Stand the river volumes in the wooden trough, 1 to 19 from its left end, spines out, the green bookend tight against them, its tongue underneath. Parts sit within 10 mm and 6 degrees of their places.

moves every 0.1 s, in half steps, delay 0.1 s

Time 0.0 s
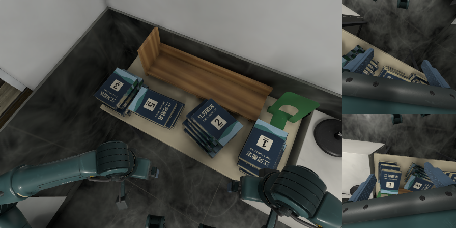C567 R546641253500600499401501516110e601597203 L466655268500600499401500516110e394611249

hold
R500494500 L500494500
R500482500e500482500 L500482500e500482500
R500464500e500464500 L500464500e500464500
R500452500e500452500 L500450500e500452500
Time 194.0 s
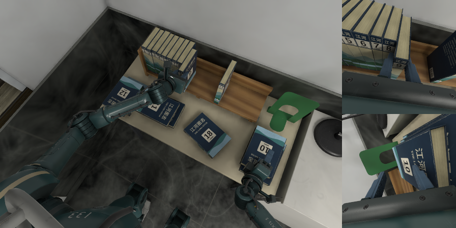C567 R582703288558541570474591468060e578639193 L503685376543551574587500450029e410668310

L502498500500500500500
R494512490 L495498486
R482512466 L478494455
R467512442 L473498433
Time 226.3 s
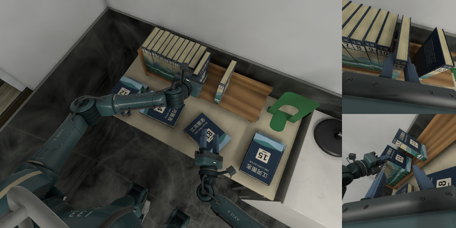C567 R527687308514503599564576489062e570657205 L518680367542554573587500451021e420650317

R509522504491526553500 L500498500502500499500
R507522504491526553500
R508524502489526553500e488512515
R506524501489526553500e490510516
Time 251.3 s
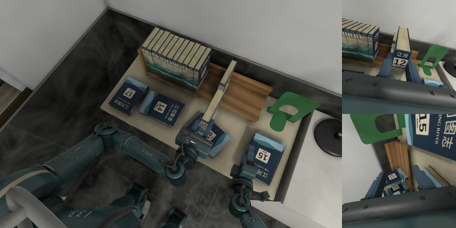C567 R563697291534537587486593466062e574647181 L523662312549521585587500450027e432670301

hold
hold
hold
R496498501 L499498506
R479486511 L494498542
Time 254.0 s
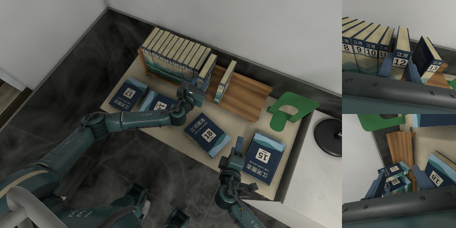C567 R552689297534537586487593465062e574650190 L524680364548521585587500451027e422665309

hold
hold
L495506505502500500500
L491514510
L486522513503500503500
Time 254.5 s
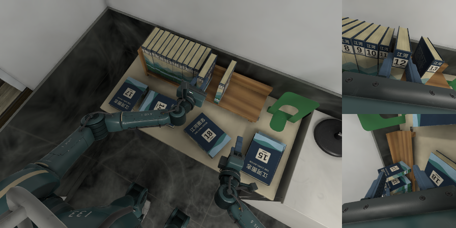C567 R552689297534537586487593465062e574650190 L523680365548521585587501451027e422665309

L489520512
L492516508500498498500
L495512505499498498500
hold
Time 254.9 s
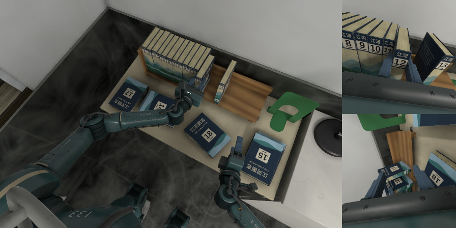C567 R552689297534537586487593465062e574650190 L522684367549521585587500450027e421666309

L498504500502498500500
hold
hold
L498504500500498502512
hold
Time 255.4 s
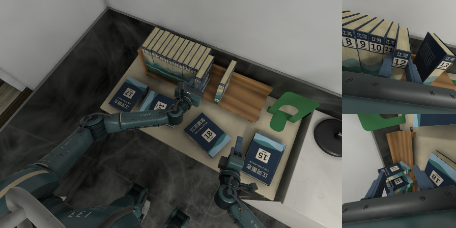C567 R552689297534537586487593465062e574650190 L521685367549520585587499450027e421667309

hold
hold
L500500494
L484496465
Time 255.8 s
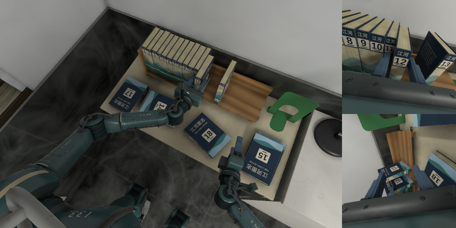C567 R552689297534537586487593465062e574650190 L521685367548521585587500451039e421667308

L473494437
L493502438
L523512465
L541512508
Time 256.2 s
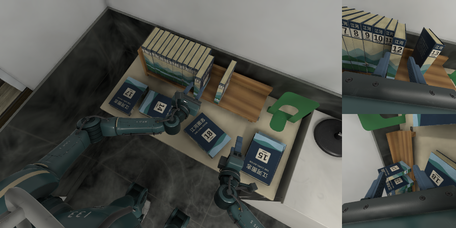C567 R552689297534537586487593465062e574650190 L520686356548521585587500451039e419670307

L538504545
R500500500 L526500552
L517500537
L508500517
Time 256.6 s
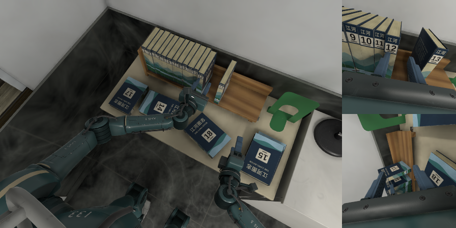C567 R552689297534537586487593465062e574650190 L526686364548521585587500451039e425668306

L502498507
hold
hold
L485484469
L471466437
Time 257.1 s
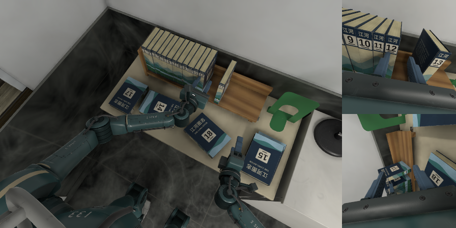C567 R552689297534537586487593465062e574650190 L526686365548521585587500451039e425667307

L461458418
L468460424498500500504
L501472449488498505500
L537482474479498511500
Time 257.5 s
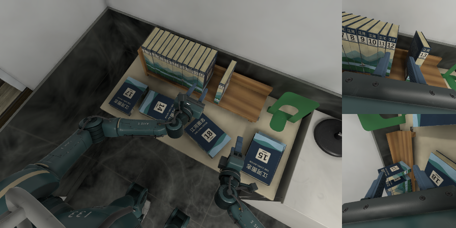C567 R552689297534537586487593465062e574650190 L520678349548522585587500450043e419669307

L559488486473500516500
L559492486471500517500
L559490488471500515500
L555490487474500514500
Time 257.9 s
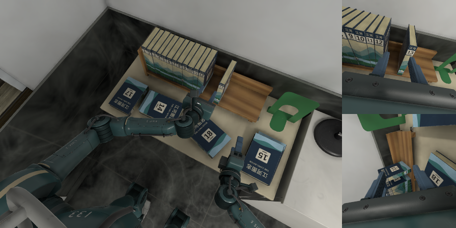C567 R552689297534537586487593465062e574650190 L529676347545540580587500451043e430664306

L533494490483500510500
L512496495
L500500500
hold
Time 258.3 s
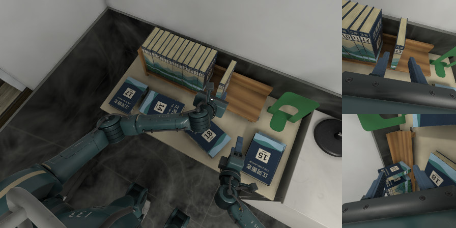C567 R552689297534537586487593465062e574650190 L537674345541553574587500451043e440658304

L503502505
L511516521
L519530538500500498500
L524538545
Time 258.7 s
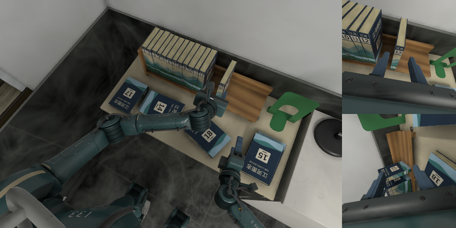C567 R552689297534537586487593465062e574650190 L538676348541553574587500451043e442658303

L525534541
L523530539
L522526534
L513516522
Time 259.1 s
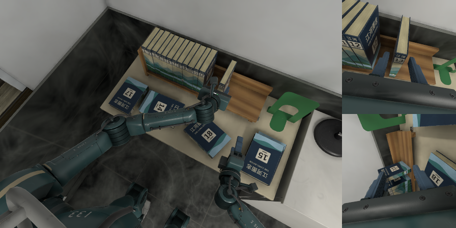C567 R552689297534537586487593465062e574650190 L543683357541553574587500451043e448655301

hold
hold
L500500500500502500460
L500502500500500500460
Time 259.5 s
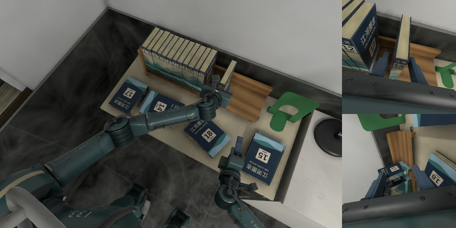C567 R552689297534537586487593465062e574650190 L544684358542553574587500451043e448655300

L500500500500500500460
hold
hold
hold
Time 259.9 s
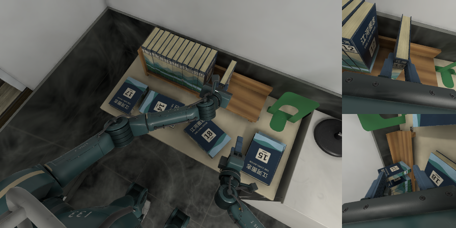C567 R552689297534537586487593465062e574650190 L545685358542553574587500451024e448655300

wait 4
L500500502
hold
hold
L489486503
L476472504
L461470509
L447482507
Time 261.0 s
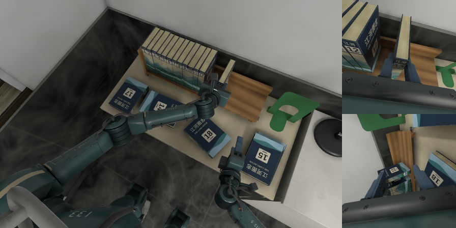C567 R552689297534537586486593465062e574650190 L542682359542553574587500451024e446655302

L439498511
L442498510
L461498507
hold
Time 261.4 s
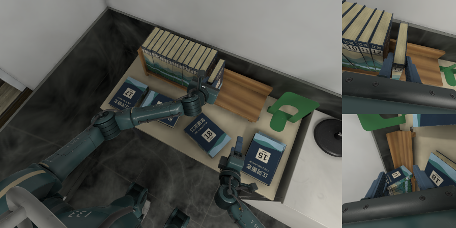C567 R552689297534537586487593465062e574650190 L529680361542553574587499451023e432659309

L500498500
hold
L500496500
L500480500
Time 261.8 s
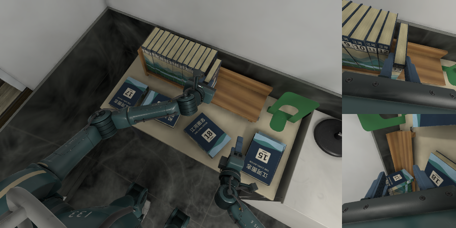C567 R552689297534537586487593465062e574650190 L529680361542553574587499451023e432659309

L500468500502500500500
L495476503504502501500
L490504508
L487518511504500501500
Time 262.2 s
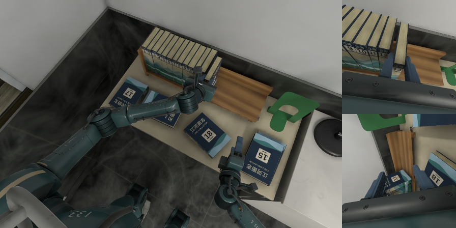C567 R552689297534537586487593465062e574650190 L529676361542553574587501450023e432657310

L487518509504500501500
L493514504502500499500
L495512503500498498500
L500508502
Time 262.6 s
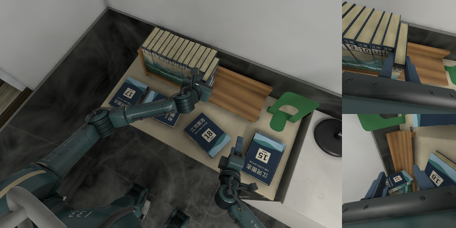C567 R552689297534537586487593465062e574650190 L527680363543553574586500450023e429659310

L500508502
hold
hold
L500510502500498500512
hold
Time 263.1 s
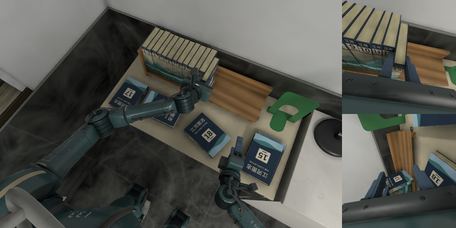C567 R552689297534537586487593465062e574650190 L527680363543553574586500450023e430659310

hold
hold
L496500493500500500500
L481496462
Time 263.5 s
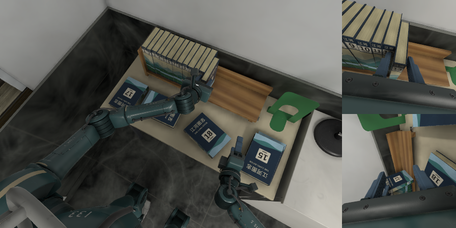C567 R552689297534537586487593465062e574650190 L527681363542553574587500450035e430660309

L469496434
L489514437
L521534466
L540532512
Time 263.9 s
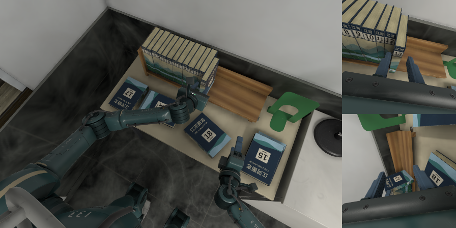C567 R552689297534537586487593465062e574650190 L523681353542552574587500450035e425663309

L539514549
L526498552
L518498535
L510498517
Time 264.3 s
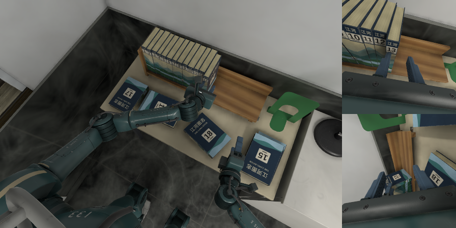C567 R552689297534537586487593465062e574650190 L530685360542553574587500450035e434660307

hold
L500500502
hold
R493500504 L497498495
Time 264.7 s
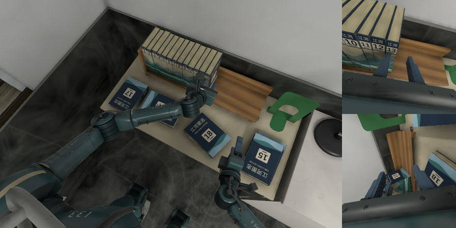C567 R552689297534537586487593465062e574650190 L531685361542553574587500450035e434660307

R463504524 L485484469
R427510543498498501500e482534572 L471468443
R406512555498496501500e473540592 L459458440
R405510558498496501500e464540594 L456454452
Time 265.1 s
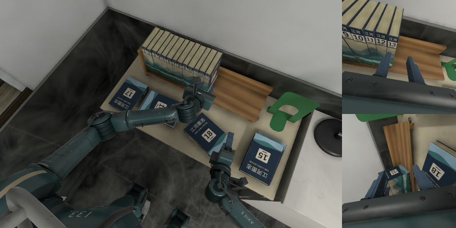C567 R542690303533538586486592464062e572654197 L527681354542553574587500450035e431662308

R405512558e454542592 L451452473
R405510557498496500500e448536590 L446446493
R405512557498496500500e444532585 L441442514
R405512557498496501500e436528581 L442444525
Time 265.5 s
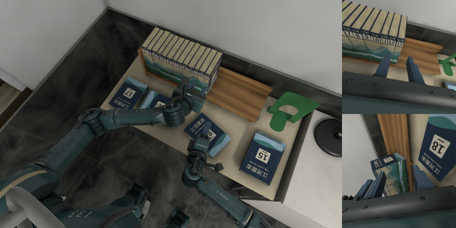C567 R520693317531539587487592463062e560664221 L515669350542553574587500450035e420661313

R405512557e431524577 L462462521
R405512557498496501500
R405510557
R406510555498496500500
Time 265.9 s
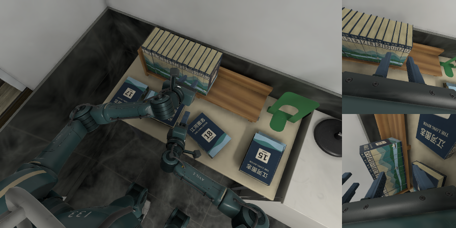C567 R503695327529541587487591461062e549667233 L510664352542553574587500450035e416659315

R406512555
R405512557500496502500e414500557
R405512557498496501500e411494552
R413510552498496501500e413492544
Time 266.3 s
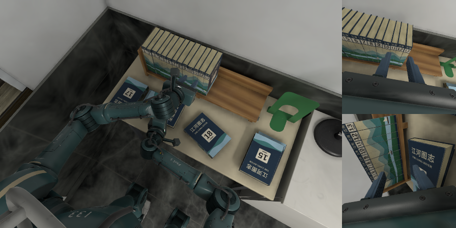C567 R480698340526542587488591460062e526669248 L510664352542553574587501450035e416659315

R445506531
R481502512
hold
L500500500
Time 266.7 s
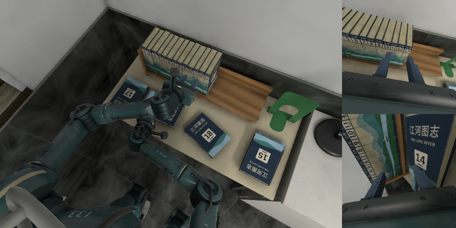C567 R473699344526542587488591459062e518668251 L510664352542553574587501450035e416659315

R500500500
hold
hold
L500502502
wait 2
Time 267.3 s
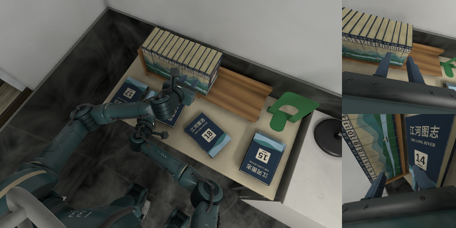C567 R473699344525542587488591459062e518668251 L510664352542553574587500450035e416659315

hold
R510528517500496500500
R517554531500494500500
R514558524500494498500 L500500500
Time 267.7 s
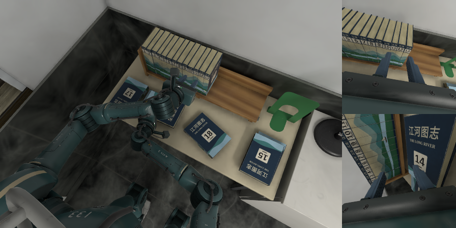C567 R475702347524543587489590459062e518669251 L510664352542553574587500450035e416659315

R504540509
R500522500
hold
hold
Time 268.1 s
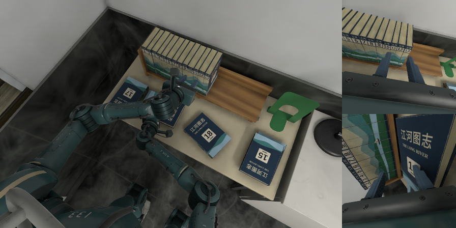C567 R476709349523541588490591460061e517670250 L510664352542553574587501450035e416659315

R487506476
R476504455
R481490460
R493474478e514494501
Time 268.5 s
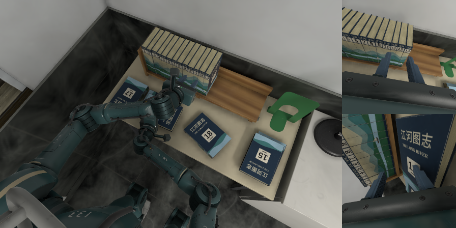C567 R472708342522542588490591459062e518673248 L510664352542553574587500450035e416659315

R494472466e519496497
R489486437500502500500e523510483
R487496420
R488498425
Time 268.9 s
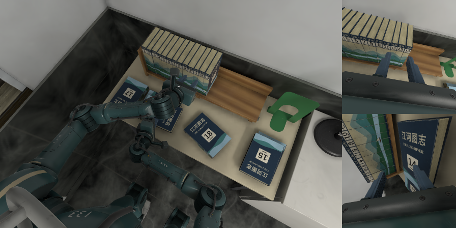C567 R471704331523542588490591459062e522674245 L510664352542553574587500450035e416659315

R491498452
hold
hold
hold
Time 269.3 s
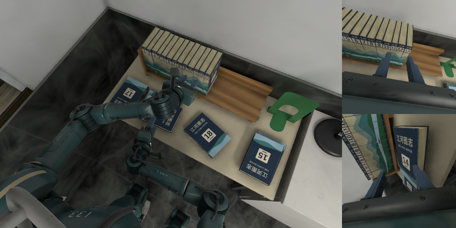C567 R470704325523542588490591459062e524676243 L510664352542553574587500450035e416659315

hold
hold
R500518498511500497500
R499538496524500496500
R500550492531498493500
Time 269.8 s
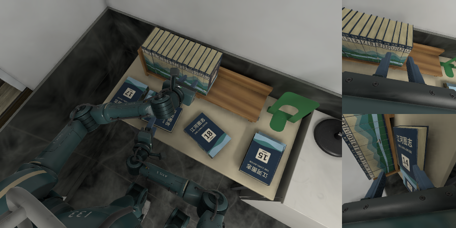C567 R470706325524537590491593464062e523676243 L510664352542553574587500450035e416659315

R498546491531498493500
R498546491529498493500
R497542495527498492500
R504528516518498494500
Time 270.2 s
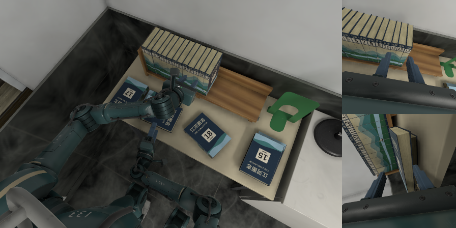C567 R469716324524516596496599485062e519682238 L510664352542553574587500450035e416659315

R511512540
R515502555e483482525
R513502553e483482525
R508500533
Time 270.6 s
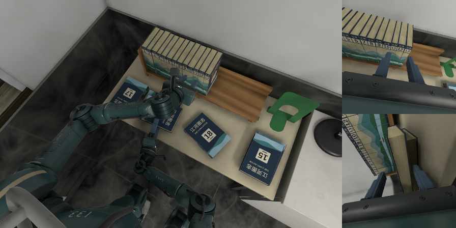C567 R472719333523510597498600490062e514680241 L510664352542553574587500450035e416659315

hold
R500500500
R499500498500500500460
R500500500500500500460
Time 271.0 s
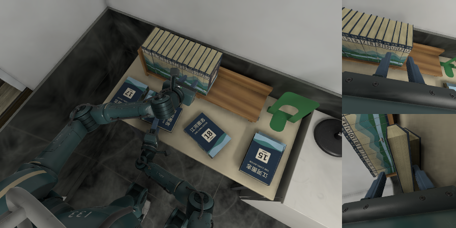C567 R472719335524510597498599490057e514680242 L510664352542553574587500450035e416659315

R500500500500500500460
R500500500500500500460
R500498500500500500461
hold
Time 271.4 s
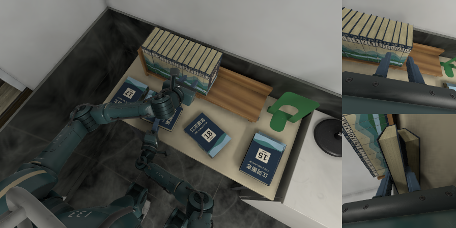C567 R472719335524510597497599490027e513680242 L510664352542553574587500450035e416659315

hold
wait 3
R502476507
R510454517500500498500
R526444544512500495500
